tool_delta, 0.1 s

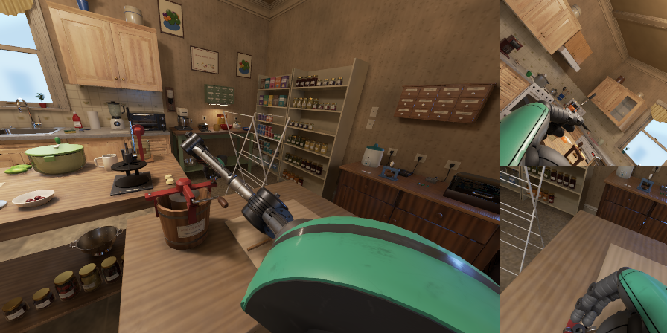R -150 318 688, -21 93 30, 82 0 57, 15, tips 16 31 124, 23 58 124, 6 63 125, -10 43 56, -22 42 51. L -561 142 -64, -45 -9 89, 85 25 46, 96, tips 15 12 123, 21 -106 124, 4 -106 125, -13 -107 122, -28 -104 102. Base. Head -60 18. Camera 1387, 2 35 94, 100 -7 0

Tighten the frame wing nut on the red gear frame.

R505499491515487450508t500494500i500507500m500505500r500500501l501499501 L501500499 B500500500 E501500
